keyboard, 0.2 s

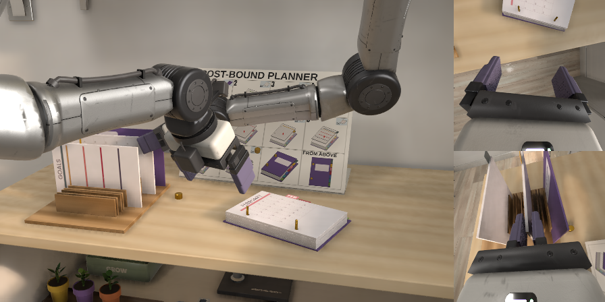R -185 293 1027, -89 41 22, 24 0 97, 13. L -18 258 716, 30 85 44, 82 0 -57, 94. Base. Camera 1184, 0 29 96, 100 1 0

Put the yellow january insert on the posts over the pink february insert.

R> a4 f1 w1
